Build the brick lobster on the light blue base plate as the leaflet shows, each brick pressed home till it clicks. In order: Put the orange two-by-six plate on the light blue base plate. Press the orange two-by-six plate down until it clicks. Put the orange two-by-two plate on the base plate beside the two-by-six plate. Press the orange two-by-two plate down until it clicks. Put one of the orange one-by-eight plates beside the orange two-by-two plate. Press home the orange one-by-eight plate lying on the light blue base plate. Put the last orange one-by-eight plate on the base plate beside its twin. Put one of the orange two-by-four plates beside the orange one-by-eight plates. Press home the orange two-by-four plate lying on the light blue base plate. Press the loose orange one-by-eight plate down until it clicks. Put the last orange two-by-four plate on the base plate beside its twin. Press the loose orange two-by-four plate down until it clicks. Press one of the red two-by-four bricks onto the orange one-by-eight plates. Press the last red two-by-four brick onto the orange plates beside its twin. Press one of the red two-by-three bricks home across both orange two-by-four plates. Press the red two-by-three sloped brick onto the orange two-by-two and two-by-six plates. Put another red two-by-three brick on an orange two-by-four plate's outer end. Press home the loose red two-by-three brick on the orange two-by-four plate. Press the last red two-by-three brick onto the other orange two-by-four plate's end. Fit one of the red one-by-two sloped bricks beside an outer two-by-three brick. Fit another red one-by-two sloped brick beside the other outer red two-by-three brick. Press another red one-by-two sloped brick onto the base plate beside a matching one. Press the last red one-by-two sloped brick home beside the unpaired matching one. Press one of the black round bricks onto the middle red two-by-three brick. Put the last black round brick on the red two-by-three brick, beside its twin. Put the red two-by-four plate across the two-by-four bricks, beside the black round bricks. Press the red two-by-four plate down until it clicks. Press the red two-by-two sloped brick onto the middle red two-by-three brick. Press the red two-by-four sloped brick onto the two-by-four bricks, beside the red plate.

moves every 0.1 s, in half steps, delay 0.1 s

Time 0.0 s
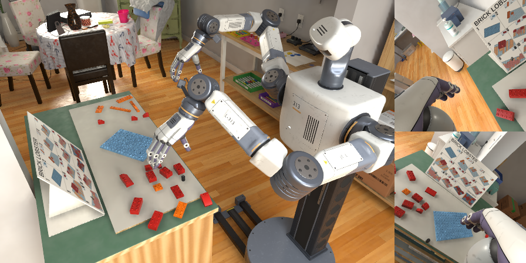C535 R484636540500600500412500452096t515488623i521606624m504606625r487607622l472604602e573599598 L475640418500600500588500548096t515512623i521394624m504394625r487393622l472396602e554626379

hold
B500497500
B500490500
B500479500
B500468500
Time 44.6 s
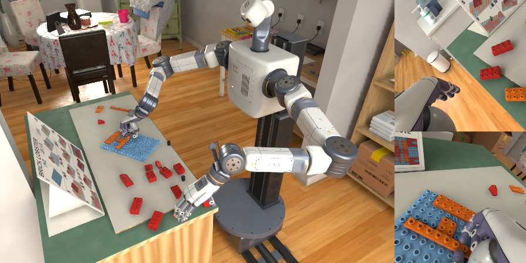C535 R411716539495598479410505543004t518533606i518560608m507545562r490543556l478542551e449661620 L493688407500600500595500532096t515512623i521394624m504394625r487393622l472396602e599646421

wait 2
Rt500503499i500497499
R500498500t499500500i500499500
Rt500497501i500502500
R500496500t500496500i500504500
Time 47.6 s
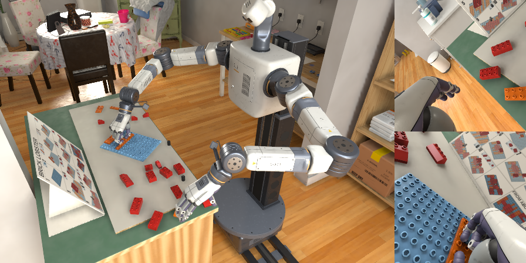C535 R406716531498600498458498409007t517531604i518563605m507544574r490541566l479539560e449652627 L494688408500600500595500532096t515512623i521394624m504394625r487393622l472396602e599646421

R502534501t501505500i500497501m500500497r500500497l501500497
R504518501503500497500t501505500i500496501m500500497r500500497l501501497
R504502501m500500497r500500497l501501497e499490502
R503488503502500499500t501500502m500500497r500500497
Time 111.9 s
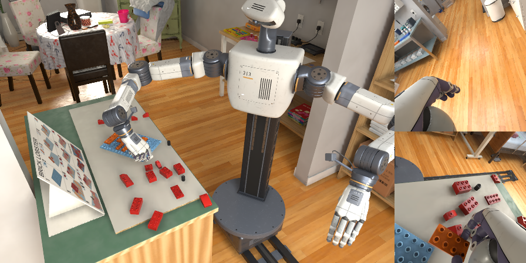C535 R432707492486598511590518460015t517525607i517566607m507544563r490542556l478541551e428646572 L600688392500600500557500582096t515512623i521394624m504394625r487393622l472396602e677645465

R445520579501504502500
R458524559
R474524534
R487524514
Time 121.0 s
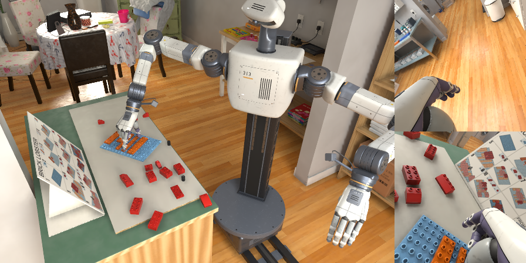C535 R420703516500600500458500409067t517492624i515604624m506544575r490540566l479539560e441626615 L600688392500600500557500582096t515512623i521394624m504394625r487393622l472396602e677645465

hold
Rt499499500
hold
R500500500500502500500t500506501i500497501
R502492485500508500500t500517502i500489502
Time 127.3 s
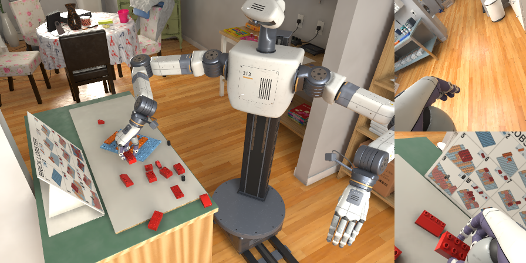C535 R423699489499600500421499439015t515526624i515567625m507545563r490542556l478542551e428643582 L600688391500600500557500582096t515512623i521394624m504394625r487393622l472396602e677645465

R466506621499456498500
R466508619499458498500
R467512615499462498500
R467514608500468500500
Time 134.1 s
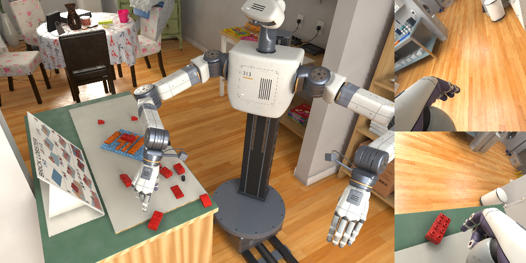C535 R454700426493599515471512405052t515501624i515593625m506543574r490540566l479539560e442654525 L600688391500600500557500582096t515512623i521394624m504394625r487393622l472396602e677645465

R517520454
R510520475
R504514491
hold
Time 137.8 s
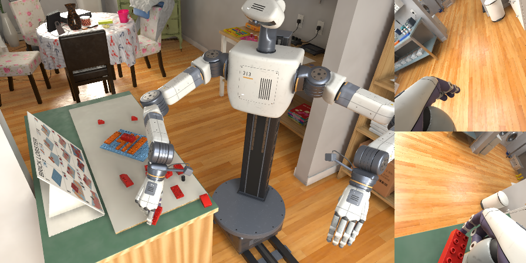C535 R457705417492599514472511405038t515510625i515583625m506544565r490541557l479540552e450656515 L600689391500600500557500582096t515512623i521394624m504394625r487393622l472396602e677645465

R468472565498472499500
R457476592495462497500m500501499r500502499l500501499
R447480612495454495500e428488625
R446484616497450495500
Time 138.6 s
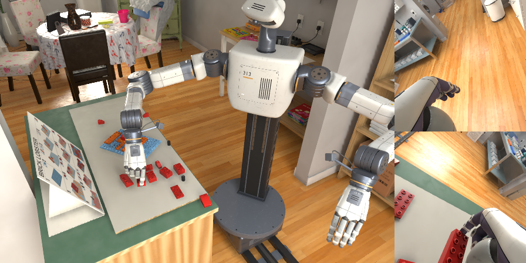C535 R439698457491599504529506405039t515510625i515583625m506545563r490543556l478542551e430652556 L600689391500600500557500582096t515512623i521394624m504394625r487393622l472396602e677645465

R444498616498452494500
R444500616500454494500
R442500615500454494500
R444502615500454492500
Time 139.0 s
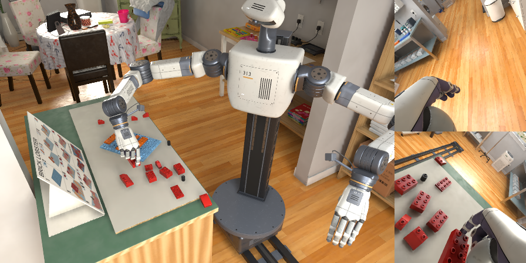C535 R428697482494600500560504420039t515510625i515583625m506545563r490543556l478542551e428648577 L600688392500600500557500582096t515512623i521394624m504394625r487393622l472396602e677645465

R442504615500454494500
R442506615502456493500
R447510610502460493500
R449512605503464495500
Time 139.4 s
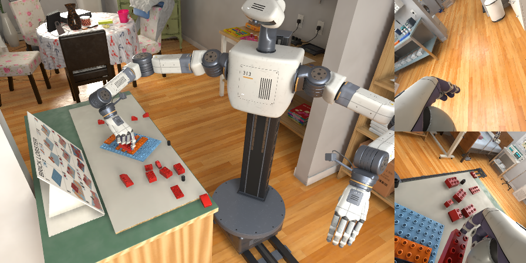C535 R416698506498600498583500444039t515510625i515583625m506545563r490543556l478542551e430643588 L600688392500600500557500582096t515512623i521394624m504394625r487393622l472396602e677645465

R456514591503474497500
R465516571503484497500
R477520546501492498500
R488522524
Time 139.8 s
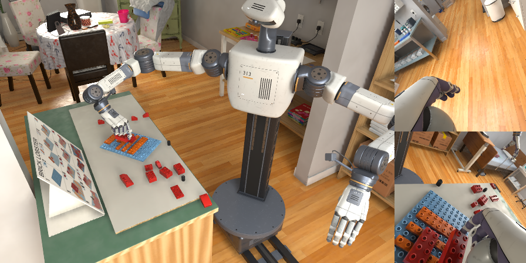C535 R408701523501600499591499458039t515510625i515583625m506545563r490543556l478542551e431641594 L600688392500600500557500582096t515512623i521394624m504394625r487393622l472396602e677645465

R496514509t500520498
R499506502
hold
hold
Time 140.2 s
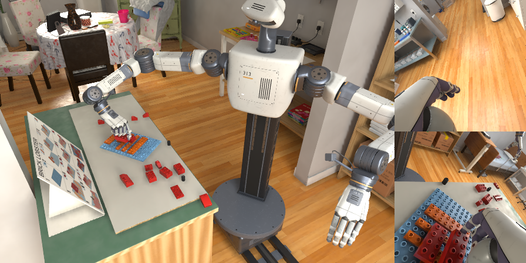C535 R407703525501600499591498459039t515510625i515583625m506545563r490543556l478542551e431641594 L600689392500600500557500582096t515512623i521394624m504394625r487393622l472396602e677645465

R502504501501500502500
R504510501502500501500
R504512501
R502514499
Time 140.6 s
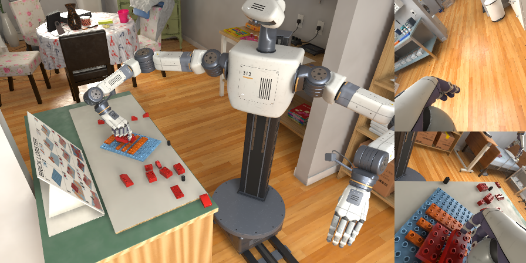C535 R408705526501600500591499459039t515510625i515583625m506545563r490543556l478542551e431641595 L600688392500600500557500582096t515512623i521394624m504394625r487393622l472396602e677645465

R500514500
R500514500
R501510502
R501506504
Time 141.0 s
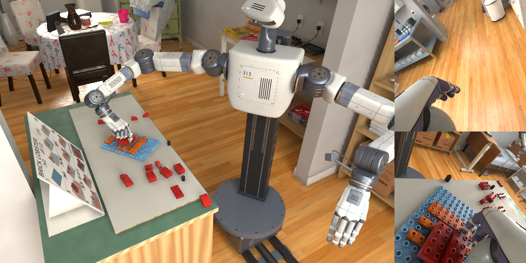C535 R408707526501600500591499459039t515510625i515583625m506545563r490543556l478542551e431642594 L600688392500600500557500582096t515512623i521394624m504394625r487393622l472396602e677645465

R501504502
R500504500
R500506500
hold
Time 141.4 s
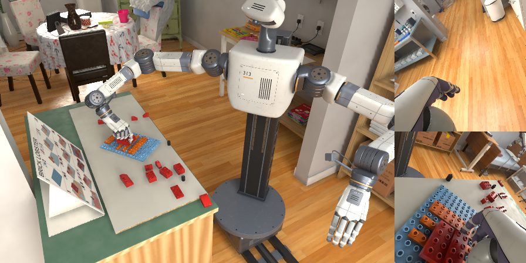C535 R408709526501600500591499459039t515510625i515583625m506545563r490543556l478542551e431642594 L600688392500600500557500582096t515512623i521394624m504394625r487393622l472396602e677645465

R500502500
R500502500
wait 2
R500508500t502526496i503474496
R500516500t502528495i503472495
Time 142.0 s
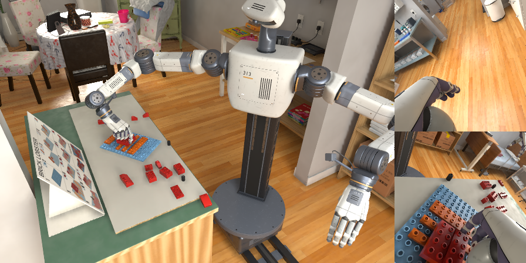C535 R408709526501600500591500459039t515510625i514583625m506545563r490543556l478542551e431642594 L600688392500600500557500582096t515512623i521394624m504394625r487393622l472396602e677645465

R500522500
R500526500t502528495
R500530500
R500534500
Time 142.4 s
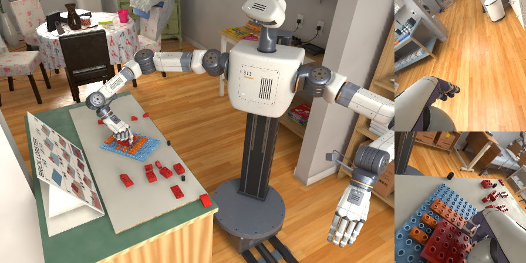C535 R408710526500600500591500459039t515510624i514582625m506545563r490543556l478542551e431642594 L600688392500600500557500582096t515512623i521394624m504394625r487393622l472396602e677645465

R500534500502500501500
R498528501503498503500
hold
R498524501
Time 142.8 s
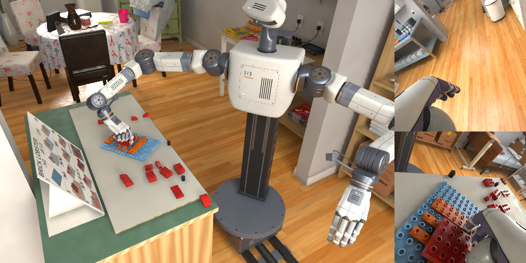C535 R408711526498600500591502459039t515510624i514582625m506545563r490543556l478542551e431642594 L601689392500600500557500582096t515512623i521394624m504394625r487393622l472396602e677645465

R498524501502500499500
hold
R498522501t501522497i502479497
R498512501t501507500i501493500
R498502501t500499500i500501500
R498500501t500497500i500503500
R498496501t500495500i500504500
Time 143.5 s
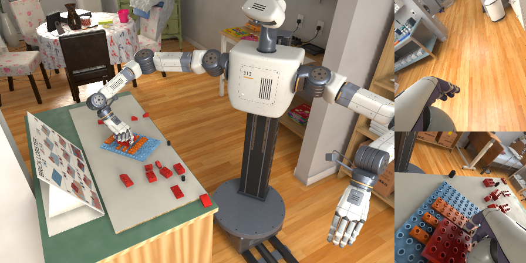C535 R408711526498600501591502459041t515508624i514583625m506545563r490543556l478542551e431642594 L600689392500600500557500582096t515512623i521394624m504394625r487393622l472396602e677645465

R500480500t500493500i500507500m500499505r500498504l500499504
R500464500t500496500i501506500m500498507r500499504l500499503
R500460500t500499500i501503500m500498507r500498507l501498506
R500466500m500500506l500500503
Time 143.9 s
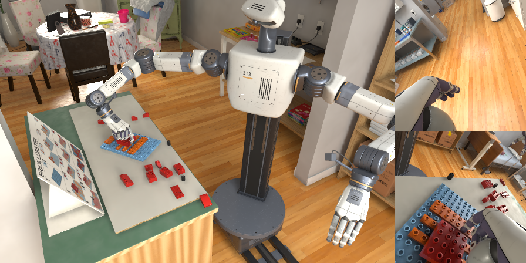C535 R408707526498600501591502459050t515502624i514591625m506544567r490541559l478541554e431641595 L600688392500600500557500582096t515512623i521394624m504394625r487393622l472396602e677645465

R500480500t500501500i500499500m500500504r500499505l500500503
Rm500500503r500500502l500500502
Rr500500502
hold
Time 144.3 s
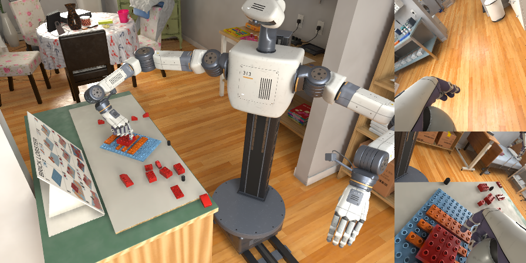C535 R408703526498600501591502459049t515503624i515590625m506543574r490540565l478540558e431640596 L600688392500600500557500582096t515512623i521394624m504394625r487393622l472396602e677645465

R501500498500502500500t500508500i500493500l501499501
R509492487500516500500t500514500i500487500
R518486474500534500500t500504500i500496500
R529486461500552500500t501512500i501489500m500500498r500500498l500500499
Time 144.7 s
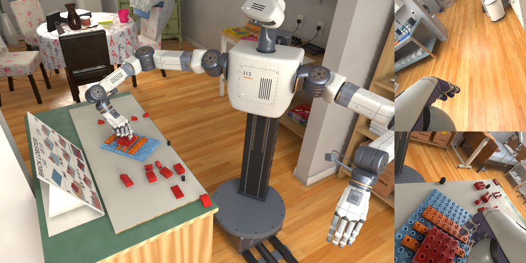C535 R409702524498600501588502452035t515512624i515581625m506543574r490540566l479539559e431639596 L600688391500600500557500582096t515512623i521394624m504394625r487393622l472396602e677645465

R538490448500566500500t500503500i500496500m500501500r499500500l500500501
R541492443498574501500t500503500l500500501
R542496441498576501500t500504499i500494499m500500501l500501500
R541498445498574501500t499500500i500501500m500500501
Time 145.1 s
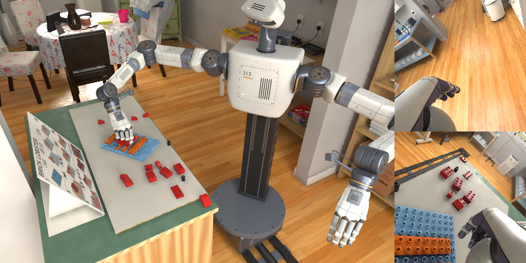C535 R417700513499600502555503416028t515517624i515576625m506544574r490540566l479539560e433634602 L600688392500600500557500582096t515512623i521394624m504394625r487393622l472396602e677645465

R539498446498570501500t500499500i500502500r501500500
R538498448498566501500l500500501
R536500449498562501500
R535500451498560501500
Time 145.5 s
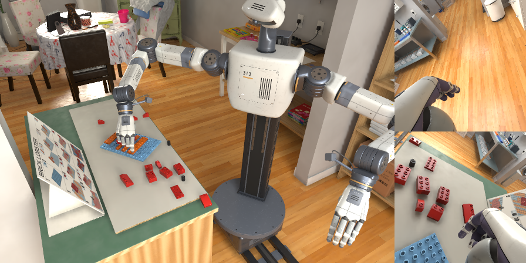C535 R425699502500600502508502400028t515517624i515577625m506544574r490540566l478540560e434632604 L600688392500600500557500582096t515512623i521394624m504394625r487393622l472396602e677645465

R536502451498560501500
R536502449498560501500
R538502442498566501500e482554432
R541504437498572501500
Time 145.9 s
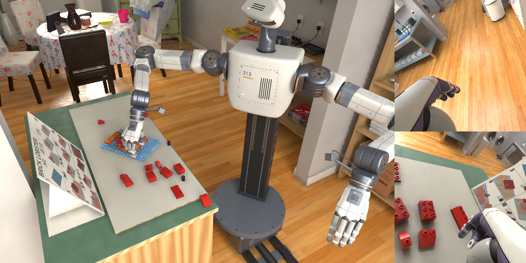C535 R432700492501600501465502406029t515517624i515577625m506544574r490540566l478540560e432639597 L600688392500600500557500582096t515512623i521394624m504394625r487393622l472396602e677645465

R544506432499574502500
R546512434501574502500
R545512436501566502500
R539516446501550502500
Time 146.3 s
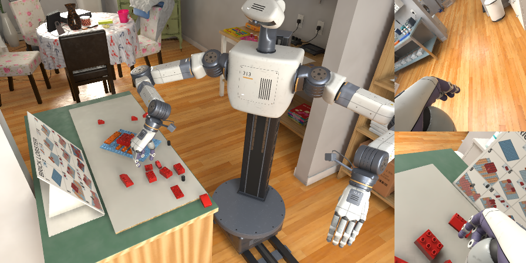C535 R442701477501600500422500437029t515517624i515577625m506544574r490540566l478540560e429654575 L600688392500600500557500582096t515512623i521394624m504394625r487393622l472396602e677645465

R529520461501532502500
R519522476
R510516489502504499500
hold
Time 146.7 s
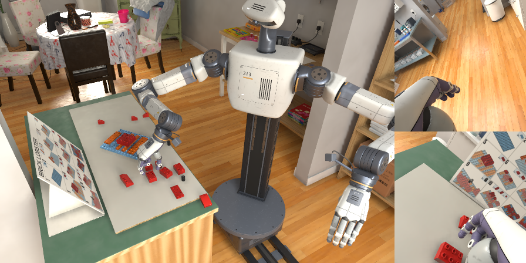C535 R447705470500600500411500454029t515517624i515577625m506544574r490540566l478540560e433664557 L600689391500600500557500582096t515512623i521394624m504394625r487393622l472396602e677645465

hold
hold
R498518501
R499534502
R499538502e502506506
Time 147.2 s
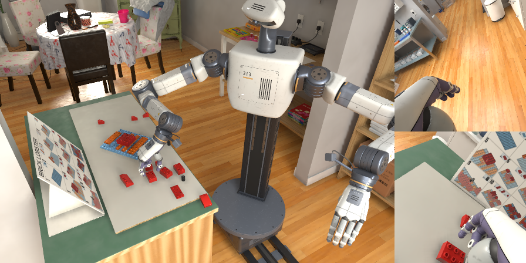C535 R447707469500600500411500454029t515517624i515577625m506544574r490540566l478540560e434665556 L600688392500600500557500582096t515512623i521394624m504394625r487393622l472396602e677645465

R498532501
R498518501
hold
hold
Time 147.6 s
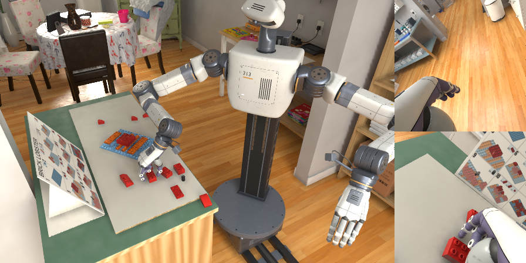C535 R447713470500600500411500454029t515517624i515577625m506544574r490540566l478540560e434666557 L600688392500600500557500582096t515512623i521394624m504394625r487393622l472396602e677645465

Rt500505500i500496500
hold
Ri500496500
Rt500504500i500496500
Ri500496500
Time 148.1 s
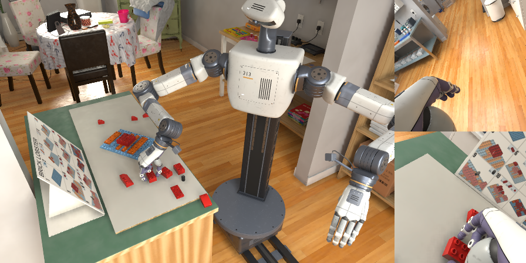C535 R447713470500600500411500454022t515521624i515573625m506544574r490540566l478540560e434666557 L600689392500600500557500582096t515512623i521394624m504394625r487393622l472396602e677645465

Rt500503500i500496500
Rt500503500i500496500
Rt500503500i500496500
Rt500501500i500498500
Rt500508498i501492498m500500498r500500498l501500498
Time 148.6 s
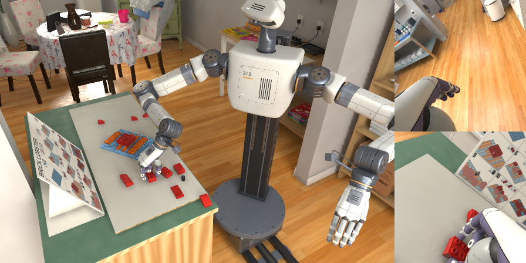C535 R447713470500600500411500454017t515524624i515569625m506544574r490540566l478540560e434666557 L600688392500600500557500582096t515512623i521394624m504394625r487393622l472396602e677645465

Rt501515496i502485496m500500497r500500497
Rt501517495i502483495m500500497l501500497
R502498499t501518496i502482495m500500497r500500497
R502484499m500500497r500500497l500500498
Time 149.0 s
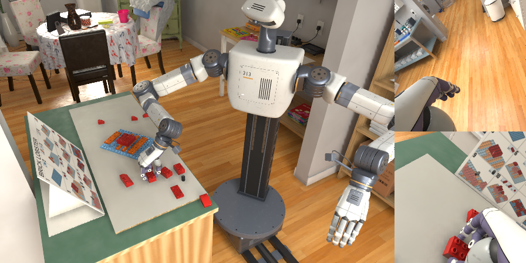C535 R447713470500600500411500454014t515526624i515567625m507544571r491540563l479540557e434666557 L600688392500600500557500582096t515512623i521394624m504394625r487393622l472396602e677645465

R500468500m500500497l500500498
R500462500t501518495m500500497r499500497l500500498
R500468500
R500482500m500500497r500501497l500501498
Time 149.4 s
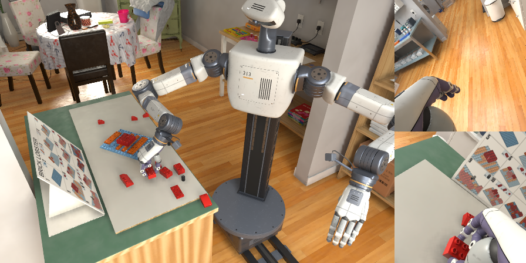C535 R447707470500600500411500454014t515526624i515567625m507544567r490540560l479540555e433664557 L600688392500600500557500582096t515512623i521394624m504394625r487393622l472396602e677645465

hold
Rm500500497r500501498l500501498
hold
R499498502
R495490512500496500500m500501499r500501499l500501499
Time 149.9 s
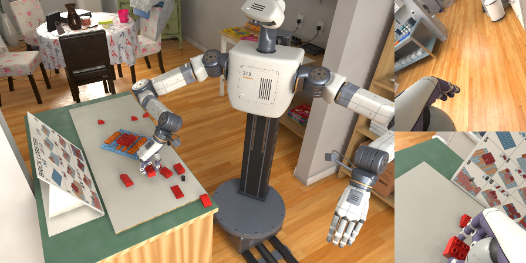C535 R447706470500600500411500454014t515526624i515567625m507544564r490541557l478541552e433664557 L600688392500600500557500582096t515512623i521394624m504394625r487393622l472396602e677645465

R488480526500488500500
R477478554500476500500
R466480582500466500500r499502499
R457484601498460499500
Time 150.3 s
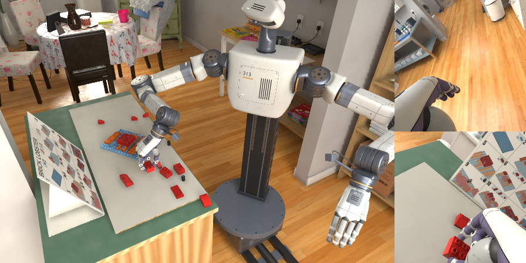C535 R445702476500600500416500446015t515526624i515567625m507545563r490542556l478542551e431660565 L600689391500600500557500582096t515512623i521394624m504394625r487393622l472396602e677645465

R456490605499456498500
R454494608499456498500
R456496605499458498500
R459498600499462498500
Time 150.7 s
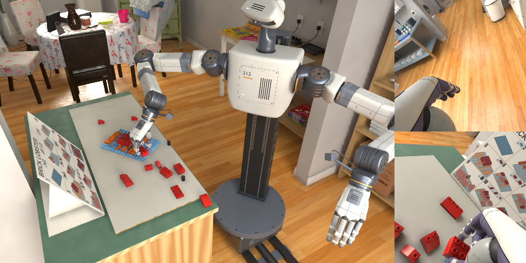C535 R435700498500600500436500423015t515526624i515567625m507545563r490543556l478542551e432639597 L600688392500600500557500582096t515512623i521394624m504394625r487393622l472396602e677645465

R460502591499466498500e550408580
R465506578500476500500
R470508560498484501500
R481516538499490498500
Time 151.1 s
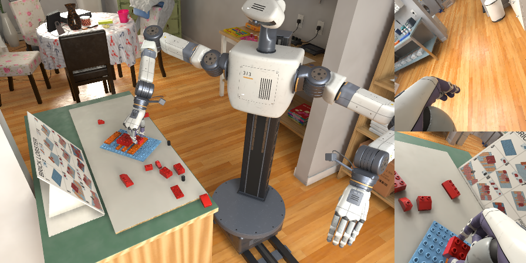C535 R428700517500600500457500410015t515526624i515567625m507545563r490543556l478542551e442619615 L600688392500600500557500582096t515512623i521394624m504394625r487393622l472396602e677645465

R491518519
R498512507
hold
hold
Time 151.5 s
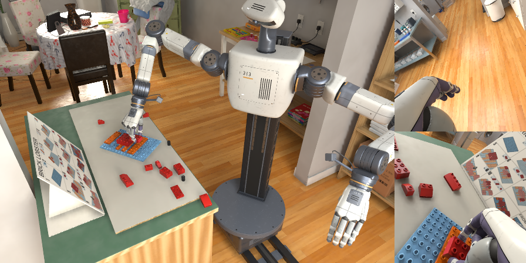C535 R425703523501600500461500408015t515526624i515567625m507545563r490543556l478542551e444615617 L600689391500600500557500582096t515512623i521394624m504394625r487393622l472396602e677645465

R498506501501502502500
R497510503499502502500
R499514502
R498514501
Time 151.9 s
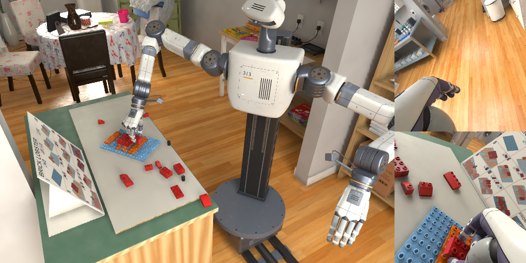C535 R425704523500600499460500408015t515526624i515567625m507545563r490543556l478542551e444615617 L600689392500600500557500582096t515512623i521394624m504394625r487393622l472396602e677645465

R500516500
R500516500
R498512501
R496506501
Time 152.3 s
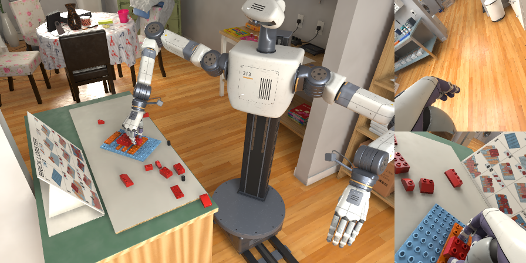C535 R425708523500600499460499408015t515526624i515567625m507545563r490543556l478542551e443617616 L600688392500600500557500582096t515512623i521394624m504394625r487393622l472396602e677645465

R496504501
R498506501
R500506500
R500504500
